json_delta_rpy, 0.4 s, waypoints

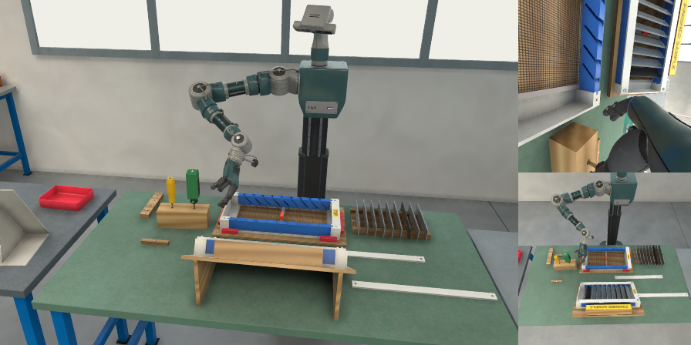R 500 -359 116, 24 -67 -70, 87 47 -16, 96, tips 15 -9 124, 23 102 125, 6 102 125, -10 40 66, -21 39 60. Base. Camera 1956 -24 926, -89 -11 -43, -12 99 0

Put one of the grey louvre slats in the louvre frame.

{"arm": {"position": {"x": 32.1, "y": -2.2, "z": 0.5}, "rotation": {"roll": -0.4, "pitch": -10.7, "yaw": -22.8}, "thumb": {"thumb_x": 0.1, "thumb_y": 0.1, "thumb_z": 0.1}, "index": {"index_x": 0.0, "index_y": 0.1, "index_z": 0.3}, "middle": {"middle_x": 0.0, "middle_y": -0.3, "middle_z": 0.1}, "ring": {"ring_x": -0.4, "ring_y": -0.3, "ring_z": 0.6}, "little": {"little_x": 0.6, "little_y": 0.2, "little_z": 0.5}}, "base": {"forward": 0.1, "left": 0.0, "turn_left": 0.0}}
